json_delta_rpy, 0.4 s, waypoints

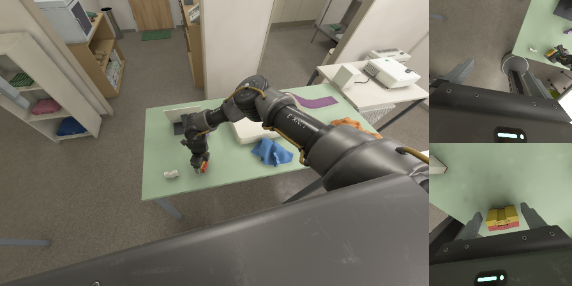R 486 -40 814, -1 -1 -100, 84 -54 0, 84. L 492 398 1298, 0 0 -100, 0 -100 0, 110. Base. Head -14 56. Camera 119 -17 1543, 54 -14 -83, -24 -97 0

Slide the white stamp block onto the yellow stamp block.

{"right": {"position": {"x": 35.0, "y": -59.8, "z": 67.9}, "rotation": {"roll": -0.1, "pitch": -0.3, "yaw": 1.6}}, "left": {"position": {"x": -2.6, "y": -68.3, "z": -69.3}, "rotation": {"roll": 0.1, "pitch": 0.1, "yaw": -17.6}, "grip": 0.76}, "head": {"pan": 0.1, "tilt": -0.1}}
